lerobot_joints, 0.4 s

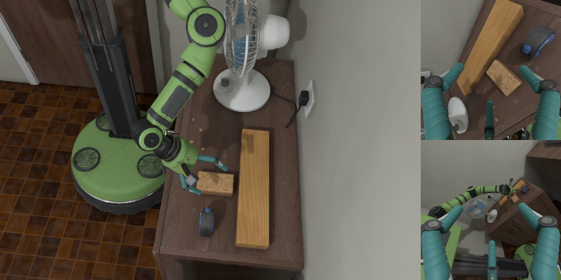R joints 35 36 -15 101 -63 81 -34, 452 -87 471, -7 98 -19, 95 0 -32, 102. L joints 54 50 -89 80 -144 89 105, 456 465 126, 1 68 -73, 86 -37 -34, 102. Torso joints 910. Camera 894 472 985, -54 -2 -84, -9 99 4
{"right_j1.pos": 34.6, "right_j2.pos": 35.6, "right_j3.pos": -14.6, "right_j4.pos": 101.3, "right_j5.pos": -62.9, "right_j6.pos": 81.3, "right_j7.pos": -34.4, "right_grip.pos": 100, "left_j1.pos": 53.7, "left_j2.pos": 49.5, "left_j3.pos": -88.9, "left_j4.pos": 79.7, "left_j5.pos": -144.2, "left_j6.pos": 88.7, "left_j7.pos": 104.7, "left_grip.pos": 100, "t1.pos": 910.2}

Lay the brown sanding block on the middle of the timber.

{"right_j1.pos": 34.6, "right_j2.pos": 35.6, "right_j3.pos": -14.6, "right_j4.pos": 101.2, "right_j5.pos": -62.9, "right_j6.pos": 81.3, "right_j7.pos": -34.5, "right_grip.pos": 100, "left_j1.pos": 48.6, "left_j2.pos": 49.4, "left_j3.pos": -90.1, "left_j4.pos": 76.6, "left_j5.pos": -146.6, "left_j6.pos": 82.8, "left_j7.pos": 107.5, "left_grip.pos": 100, "t1.pos": 910.3}
